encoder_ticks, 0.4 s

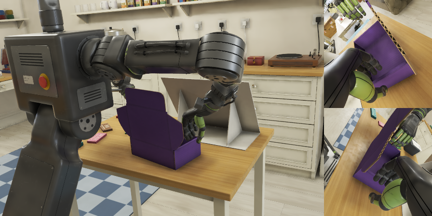R joints 49 95 -77 121 125 -47 -82, 281 -310 924, 2 8 -100, 12 99 8, 26, tips 15 26 124, 21 67 126, 3 67 125, -12 68 121, -28 70 110. L joints 75 32 -101 111 85 -40 -22, 345 -18 895, 0 -4 -100, 10 99 -4, 35, tips 15 -25 124, 22 -76 127, 4 -73 127, -12 -70 121, -28 -72 109. Torso joints 473. Base. Camera -545 -831 1335, 75 59 -29, 60 -80 -8
2611,3130,1171,3420,3466,1508,1116,26,15,26,124,21,67,126,3,67,125,-12,68,121,-28,70,110,2903,2416,904,3308,3017,1594,1797,35,15,-25,124,22,-76,127,4,-73,127,-12,-70,121,-28,-72,109,473,0,0,2048

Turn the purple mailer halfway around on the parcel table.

2611,3131,1171,3421,3465,1509,1117,26,15,27,124,21,67,125,4,67,125,-12,68,121,-28,70,110,2893,2408,908,3312,3006,1609,1802,30,15,-25,124,21,-69,126,4,-69,126,-12,-70,121,-28,-71,109,473,0,0,2048
